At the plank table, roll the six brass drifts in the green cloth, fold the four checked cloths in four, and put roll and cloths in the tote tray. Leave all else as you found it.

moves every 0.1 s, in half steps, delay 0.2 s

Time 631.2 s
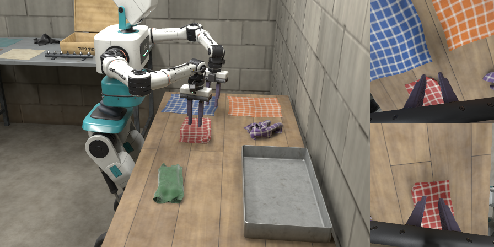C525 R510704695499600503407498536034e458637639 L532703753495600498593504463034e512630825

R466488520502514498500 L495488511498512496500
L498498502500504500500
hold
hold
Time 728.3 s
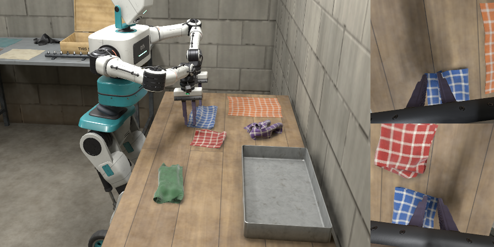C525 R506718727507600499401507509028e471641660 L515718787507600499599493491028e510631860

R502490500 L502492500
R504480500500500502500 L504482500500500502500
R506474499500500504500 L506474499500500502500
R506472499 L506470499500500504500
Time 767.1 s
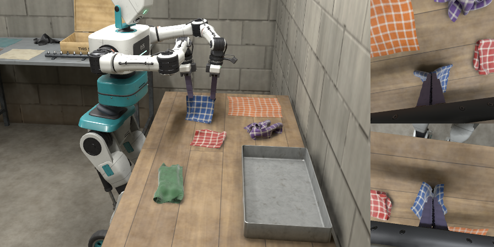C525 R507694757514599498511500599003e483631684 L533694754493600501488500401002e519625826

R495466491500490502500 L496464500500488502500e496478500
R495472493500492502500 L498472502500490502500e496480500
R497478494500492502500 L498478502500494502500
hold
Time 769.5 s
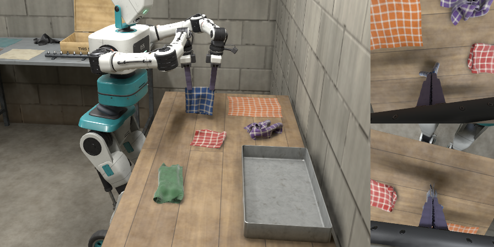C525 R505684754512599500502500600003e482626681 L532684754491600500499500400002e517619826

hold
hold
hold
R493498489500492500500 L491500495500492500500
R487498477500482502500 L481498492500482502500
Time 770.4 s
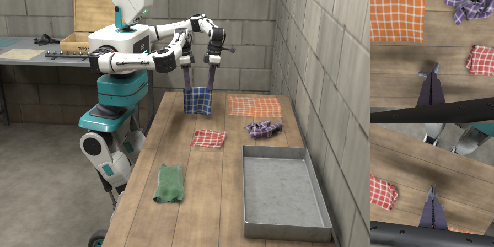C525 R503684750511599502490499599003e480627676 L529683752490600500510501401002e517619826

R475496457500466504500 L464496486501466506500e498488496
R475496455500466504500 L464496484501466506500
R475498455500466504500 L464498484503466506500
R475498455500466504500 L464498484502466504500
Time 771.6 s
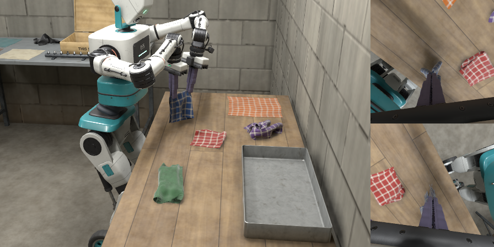C525 R486682721497600507427493568003e460633648 L503682740482598491573507432002e516614821

R473500457497476508500e469492477 L454500469499478508500
R473500459497476508500e467476480 L456502469497478508500
R475502461497478506500 L456502471497476506500
R473500461497478506500 L456500471497476506500
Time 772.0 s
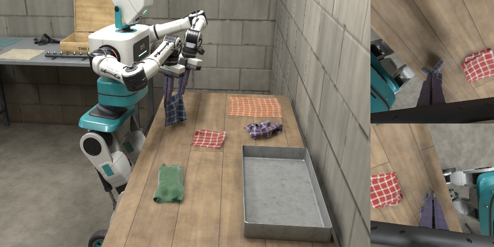C525 R479682711490599505416489554003e453633643 L493682733479597486584511446002e515613817

R473500459497476508500e470494483 L456500469499478508500e494488481
R473502457495476509500e468486482 L458502471499478508500
R475502457495478507500e470490485 L458502469497478506500
R475504459497478508500e468494484 L458504469497478506500
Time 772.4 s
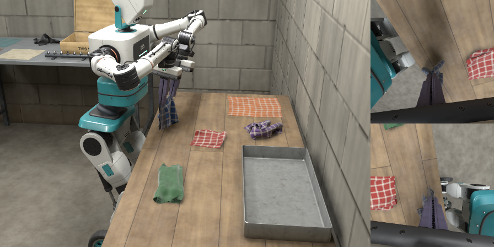C525 R474683703485599501409486538003e446631639 L483683726477595481591515462002e514611813

R477508458497480510500e468488486 L460508466499480510500
R479512458497482510500 L464512464499482510500
R481514460497482510500 L468514463499482510500
R485518459497482510500e481504492 L470516465497482512500
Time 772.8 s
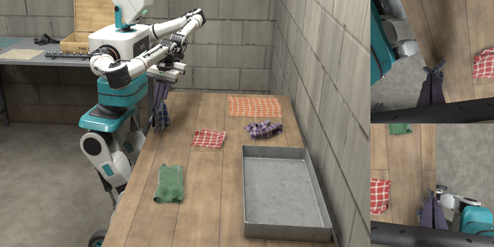C525 R468684693479598496405480523003e439628636 L474684719475594475595520477002e513610807

R498526464497486512500e492494497 L484524470497486512500
R511532475499490512500 L505532477499490512500
R524536485499494512500 L523538487501494512500
R531538492499498510500 L532538494501498510500
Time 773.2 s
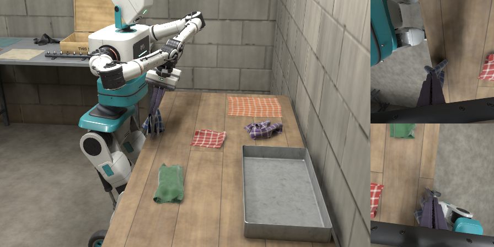C525 R465688685471595492405472511003e435629635 L468688711470591471595528489002e512613801

R534536496499500506500 L536538498499500508500
R534536496498500504500 L536538500499502506500
R534536498500498504500 L536536500501502506500e506530503
R536536496501498506500 L536536500503500506500e504528500
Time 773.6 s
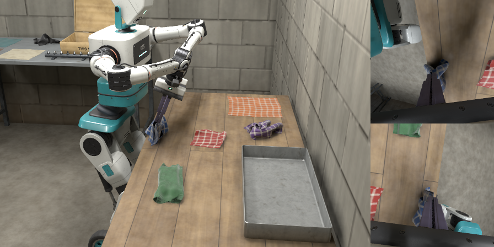C525 R471696683464593491407465509003e441632637 L474696709464588470593535492002e515623801

R536536496501500506500 L536536498501500506500
R536538496500500504500 L536538498501500506500
R536536496500500504500 L538536500500500504500
R536534496 L536534498500500504500
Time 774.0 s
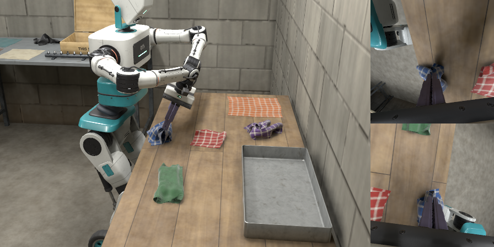C525 R479704682459591492409460508003e448635640 L481704708459587471591540491002e516631801

R536534496498500502500 L536532498
R534532496498500502500 L534532498500500502500
R530528497 L532528498500500502500
R528522497500500500500 L528522499
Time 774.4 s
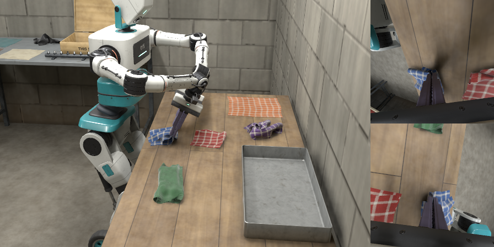C525 R487712681456590492410457509003e455639645 L489712708456585471590543491002e516639801

R524516497 L524516499
R520512498 L520512500
R512506499 L512506501
hold
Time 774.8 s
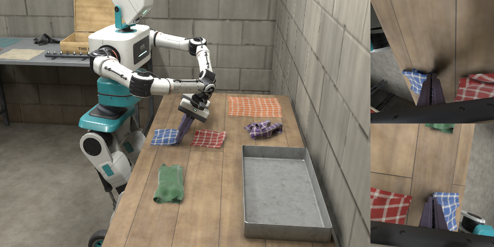C525 R493717681455589492411456509003e460642649 L495717707455585471589545491002e515643799

hold
R504502500499500494515 L506502501501500492516e500484502
R508502499499500488500 L510502501500500486500e502474500
R510502499498500486500 L512502499498500486500
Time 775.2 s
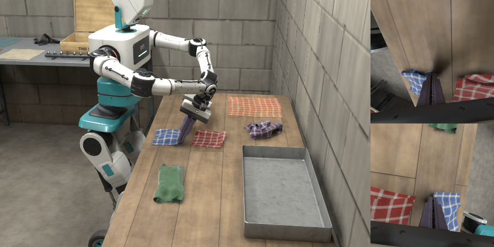C525 R494718681456589492411456509003e460642649 L496717707455585471589544491002e515644799

R512500499500498486500 L512500497498500486500
R514498498500498484500 L514498498498500484500
R514502498498500484500 L512500499498500484500
R516502500498500482500 L516500498498498482500
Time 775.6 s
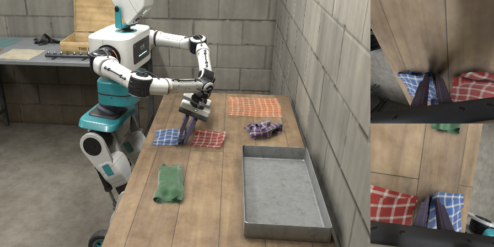C525 R496718680463593491407464509018e458641647 L499718707463588471593536491018e516640799

R516502500498500484500e487490489 L518502498498500482500
R510500499499500490500 L510502499
L502500500500500498500
hold
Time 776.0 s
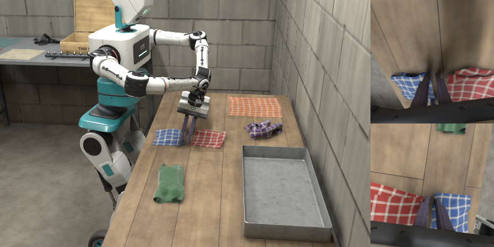C525 R500718680477597490403478509018e455640645 L502718707476592469597522491018e516635800

hold
R500478502504502496510 L502478504504500496512
R502458504505502491500 L505458507505500489500
R509448507505508487500 L516448514503494488500e499448512
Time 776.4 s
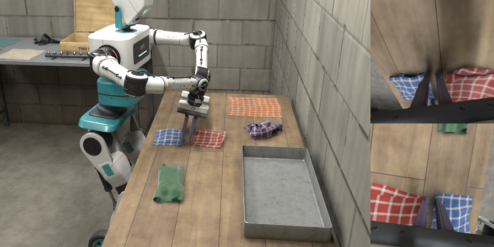C525 R500718680478597490403479509018e454640644 L503718707477592469597521491018e516635800

R517450510507516487500 L531452527503488490500e501448524
R519462512509524487500 L544460533501480492500e502454534
R519472512509530489500 L553472536501474492500e503464540
R522476514509532491500 L555476538499472494500e503470540
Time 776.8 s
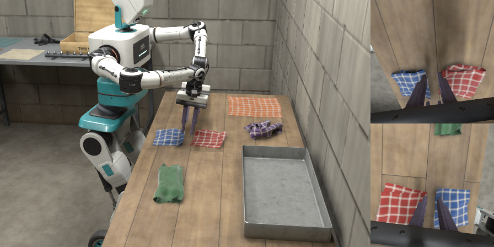C525 R503707682488599496402489517028e450636642 L508707711487595471599512498030e516624802

R524478515509532489500 L557476538499474494500
R524478513507532489500 L559478537499474494500
R522476514507532489500 L557478538499472494500
R524478515509532489500 L557476538499472492500
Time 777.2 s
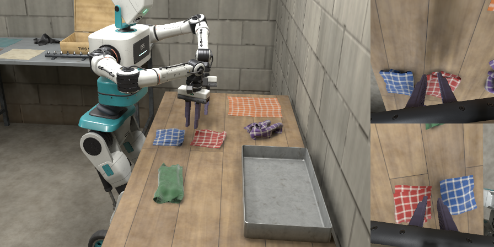C525 R507702684495600504407494537028e448635640 L519702718498595469598508516030e516617812

R524480515509530489500 L557478538499472492500e493472527
R526482515509532489500 L556480536501474494500e493476523
R526484515509532489500 L558484534499474494500e494482521
R532488518507532489500 L566494529497476492500
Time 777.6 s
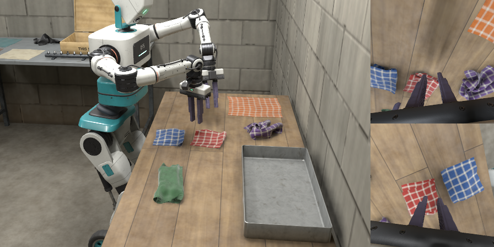C525 R513697688506599510421499561028e447634639 L533696728511594469592503539030e515612819

R537492522505532489500 L569504524495478493500
R541498525505532491500e519492512 L575516518493480495500
R545502527505532491500 L578522513491482493500
R547504525505532489500 L578524511493484493500
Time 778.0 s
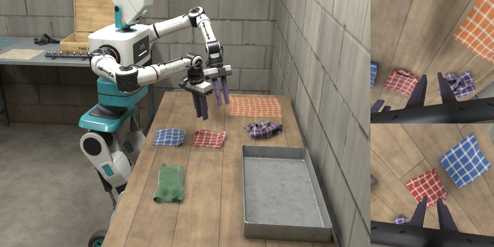C525 R521694692517598512438501579028e448634640 L548696734521593469584500555030e515610824

R545508525505532489500 L576524511493484493500e506520497
R545508527505534489500 L576524509491482491500e505518493
R545506527505534489500 L578524511491482491500e505524495
R543506525505532489500 L576522511491484493500e507528491
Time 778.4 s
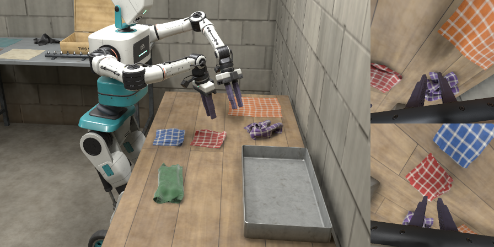C525 R531696698527596510460502592028e453633644 L565701736529590467576499565030e517616824

R541506523505528491500 L570520510493484493500
R532504518503522494500 L553516508495488495500
R524504513503518494500 L539512506496492496500
R513502507 L521506504498494496500
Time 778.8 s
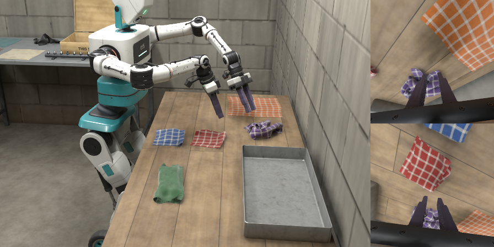C525 R540697703535593506482500598028e460634649 L581706738538586466567500574030e518622822

hold
L500498500
hold
L502502500
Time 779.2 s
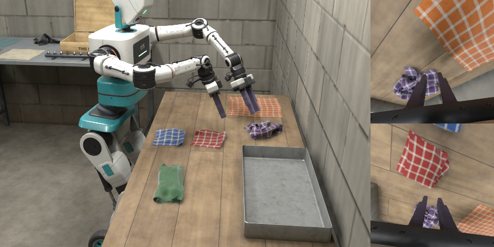C525 R543697705537593505488500599028e462635651 L585707739541585466565500576030e518624821

L507512493
L513522486
L516526484
L518526484
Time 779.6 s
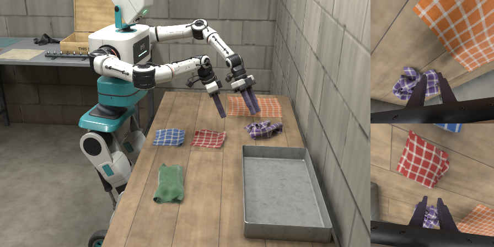C525 R543697705538593505488500599028e462635650 L586709738541585466565500576030e519626820

L516526484
L516526486
L516524486
L515522488
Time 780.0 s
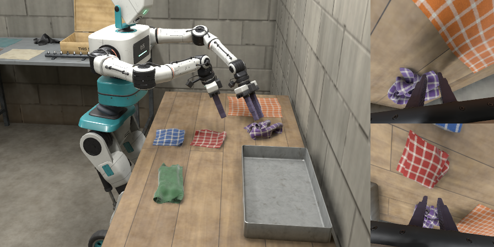C525 R543697704537593505488500599028e462635650 L589715734540585466565500576030e519632814

L511516491
L507512493
hold
hold
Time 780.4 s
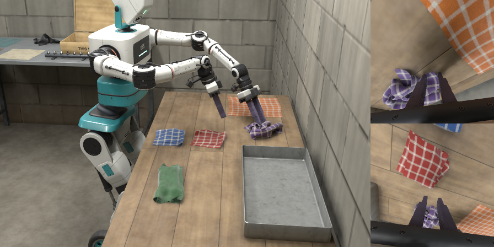C525 R543697704537593505488500599028e462635650 L592719732540585466565500576030e518638809

hold
hold
L500504500500500500497
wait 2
L500504500500500502508
hold
L500504502502500500497
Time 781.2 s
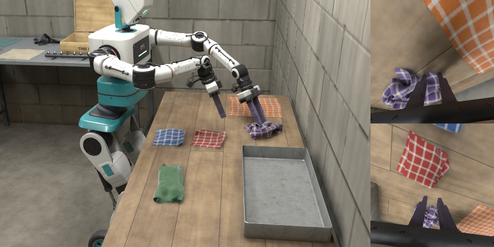C525 R543697705537593505488500599028e462635650 L592719732541584465565500576030e518639809

hold
hold
hold
L500504500500500500497
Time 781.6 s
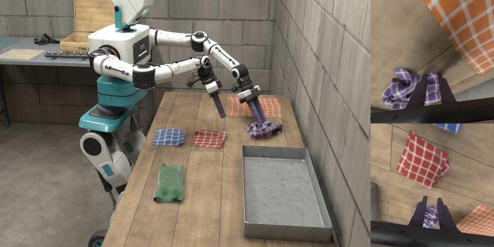C525 R543697704538593505488500599028e462635650 L593719732541585466565500576028e518639808

hold
L500504502500500500497
hold
L500504502502500500497
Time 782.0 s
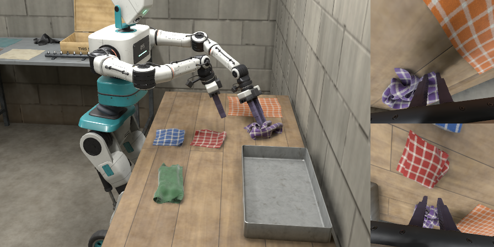C525 R543697705538593505488500599028e462635650 L593719732541585465565500576021e518639809

hold
L500504502500500502497
hold
L500500500500500500497
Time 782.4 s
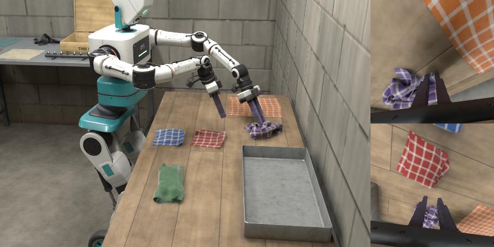C525 R543697704538593505488500599028e462635650 L593719732541585466565500576016e518639809

hold
L500502500500500500497
hold
L500502500500500500497
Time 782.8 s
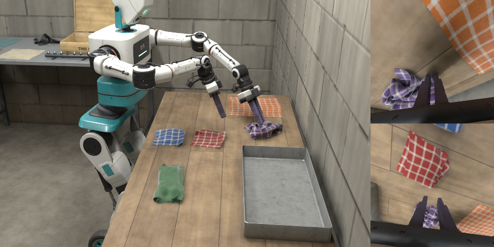C525 R543697704537593505488500599028e462635650 L592719732540585466565500576010e518639809

hold
hold
hold
hold
L500500500500500500508
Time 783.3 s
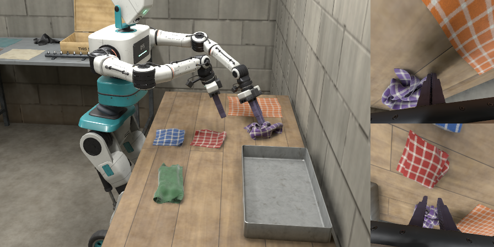C525 R543697704537593505488500599028e462635650 L592719732540585465565500576002e518639809

hold
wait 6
L500500500500500500490
L500498500
hold
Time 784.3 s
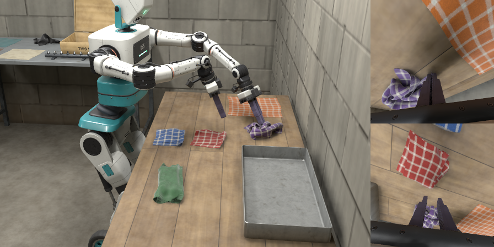C525 R543697704537593505488500599028e462635650 L592719732540585465565500576002e518639809

hold
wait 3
R511504509 L500494504500504498500
R524508517 L503490508498506498500
R535510524 L503486512498508498500
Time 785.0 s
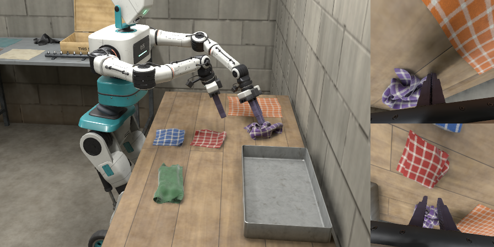C525 R543697704537593505488500599028e462635650 L592719732540585465565500576002e518639809

R541510527 L502484514498512496500
R541512527 L504482516498512496500e506488532
R541516527 L502484518496510498500e503492530
R541520525 L502484518496512498500e502496532
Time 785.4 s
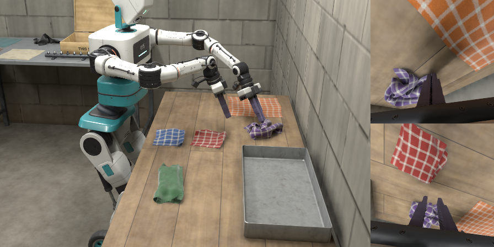C525 R549699708537593505488500599028e468636657 L593717734540584462569500573002e519637814

R541520523 L502484520498512496500
R541520523 L501486522498512496500
R539524524 L499488522496512498500
R539524524 L499490522496510498500
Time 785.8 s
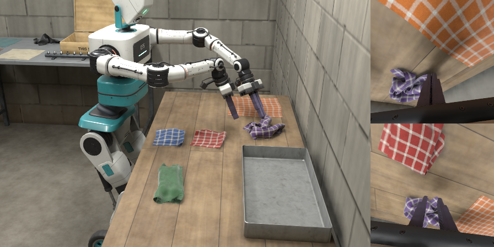C525 R559703715537593505488500599028e475638666 L594712738538581456575500566002e519636821

R537522522 L499490522498510498500
R530518517 L500490516498510498500
R521514512 L500494514498506498500
R511508507
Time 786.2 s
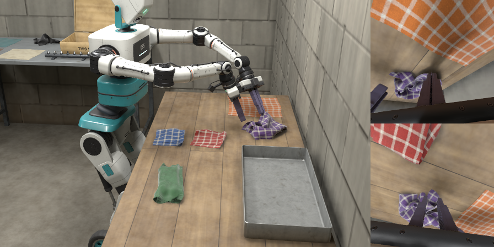C525 R567708719537593505488500599028e480641675 L594710743536580452580500560002e519636829

L500498502
hold
hold
R500516496500506502500
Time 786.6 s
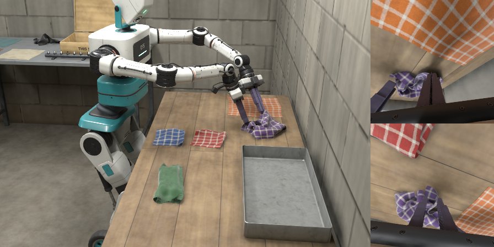C525 R570710722537593505488500599028e481643679 L594709745535579449582500557002e519637831

R495532493498512504500
R493538493498512504500 L500500500500502500500
R493532495500510502500
R496526496500508502500
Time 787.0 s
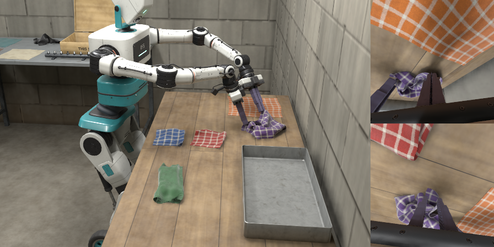C525 R570714721536593503492500600028e482644680 L594709745535579449582500557002e519637831

R498518496500506502500e503500506
R498510498
hold
hold
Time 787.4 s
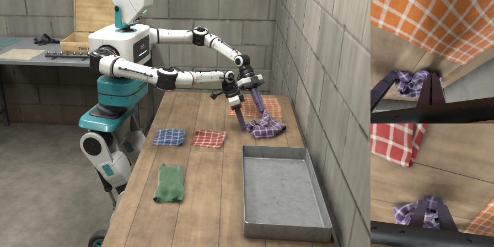C525 R569720720535594501499500600028e482646681 L594709745535579449582500557002e519637831

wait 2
R500504498500500502497
R500504498500500502496
R498504500500500500508
hold
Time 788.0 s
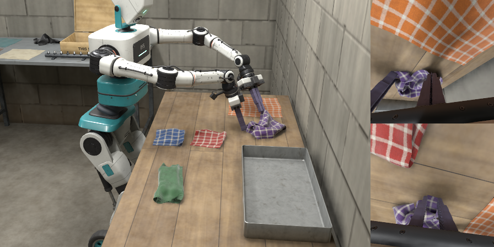C525 R569720720535594501499500600028e482646681 L594709745535579449582500557002e519637831

R500504500500500500497
hold
hold
hold
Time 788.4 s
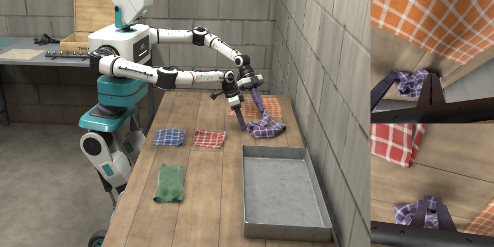C525 R569720720535594500499500600026e482646681 L594709745535579449582500557002e519637831

hold
R498504500500498502497
hold
R498504500500500500497
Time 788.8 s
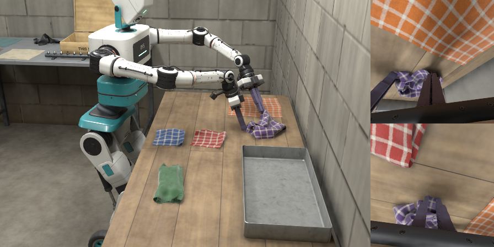C525 R569720720535594500499500600021e482646681 L594709745535579449582500557002e519637831

hold
R500504500500500500497
hold
R500504500500500502497
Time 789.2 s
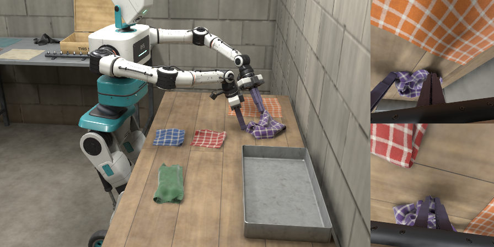C525 R569720720535594500499500600015e482646681 L594709745535579449582500557002e519637831

hold
R498504500500500500497
hold
hold
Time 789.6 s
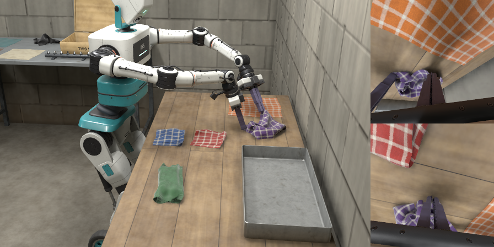C525 R569720720534594500499500600008e482646681 L594709745535579449582500557002e519637831

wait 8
R498502500
hold
hold
hold
hold
hold
R500500500
hold
hold
hold
R497492494 L496494502500498500500
R493480489500500498500 L492488503
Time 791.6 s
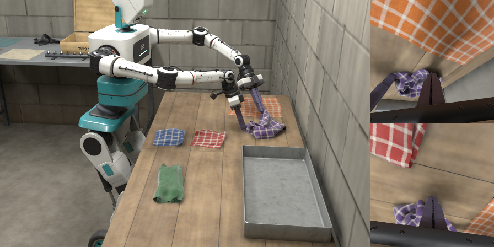C525 R569720720535594500499500600002e482646681 L594709745535579449582500557002e519637831

R490468483 L488478503500496500500
R490462481500500498500 L484472504500496500500
R490456479502500496500 L481466508500496500500
R489450477502500496500 L479462508500494502500e494458517
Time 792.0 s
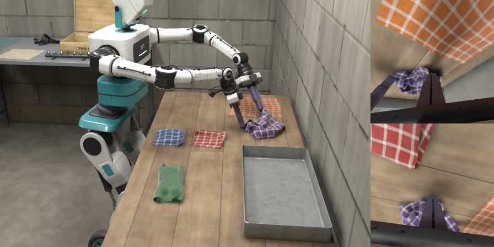C525 R567715717536593500499500600002e480644677 L592705746536579450581500559002e519634833

R491446477500498496500 L476458505500490500500e492452515
R493446479499498494500 L476460503500488500500e491454511
R496444480499498494500 L478460505500488500500e491458509
R498444480501498494500 L476458505500490502500
